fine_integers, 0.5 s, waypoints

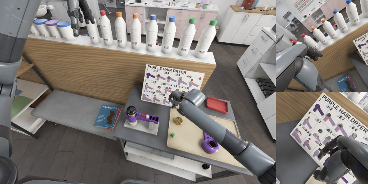R 590 -169 1013, 0 12 -99, 99 13 1, 18, tips 17 22 124, 26 70 125, 6 44 75, -13 41 66. L 561 250 1471, 0 0 -100, -100 0 0, 96, tips 17 13 122, 29 -106 123, 6 -107 125, -18 -107 121. Base. Camera 128 8 1624, 66 7 -75, 10 -99 0
58965,-16870,101313,-20235,-22971,-1324,1823,1668,2211,12373,2561,7012,12531,560,4356,7464,-1314,4057,6639,56139,25050,147101,22209,-22216,10,9600,1684,1263,12196,2906,-10597,12349,560,-10689,12459,-1799,-10703,12099,0,0,0

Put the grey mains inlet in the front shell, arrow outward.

63966,-28271,92294,-14404,-26120,-1182,1813,1631,2248,12363,2515,7024,12528,560,4358,7476,-1333,4055,6649,56179,25065,147095,22210,-22210,-8,9600,1684,1262,12196,2906,-10597,12349,560,-10689,12459,-1799,-10703,12099,1,-6,-1
